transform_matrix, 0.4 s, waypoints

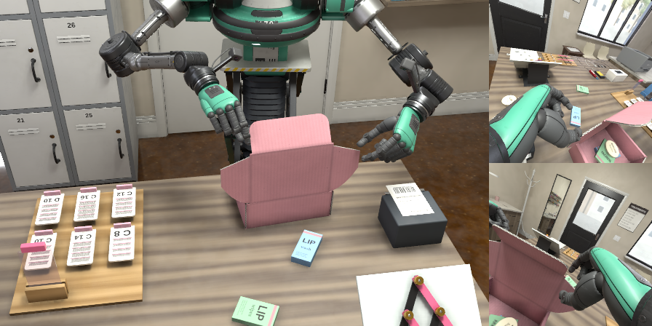R 598 -54 240, 33 41 -85, 83 31 47, 24, tips 15 20 124, 15 74 126, 6 44 74, -9 40 66, -21 39 59. L 600 220 214, 3 -81 -58, -100 -4 1, 25, tips 15 -19 124, 15 -74 125, 6 -43 74, -10 -40 66, -22 -39 60. Base. Camera 1628 -25 937, -80 -2 -60, -3 100 0
right matrix: -0.453 0.827 0.332 0.598 0.859 0.306 0.410 -0.054 0.237 0.471 -0.850 0.240; gripper: 0.024; thumb: 0.015 0.020 0.124; index: 0.015 0.074 0.126; middle: 0.006 0.044 0.074; ring: -0.009 0.040 0.066; little: -0.021 0.039 0.059
left matrix: 0.030 -0.999 0.027 0.600 -0.583 -0.040 -0.812 0.220 0.812 0.009 -0.583 0.214; gripper: 0.025; thumb: 0.015 -0.019 0.124; index: 0.015 -0.074 0.125; middle: 0.006 -0.043 0.074; ring: -0.010 -0.040 0.066; little: -0.022 -0.039 0.060
base: 0.000 0.000 0.000

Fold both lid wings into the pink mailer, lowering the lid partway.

right matrix: -0.318 0.947 -0.032 0.626 0.714 0.262 0.649 -0.084 0.624 0.184 -0.760 0.227; thumb: 0.015 0.020 0.125; index: 0.015 0.075 0.126; middle: 0.006 0.044 0.075; ring: -0.010 0.040 0.066; little: -0.021 0.039 0.060
left matrix: 0.033 -0.999 0.027 0.600 -0.581 -0.041 -0.813 0.220 0.813 0.011 -0.582 0.213; gripper: 0.024; thumb: 0.015 -0.018 0.124; little: -0.021 -0.039 0.059
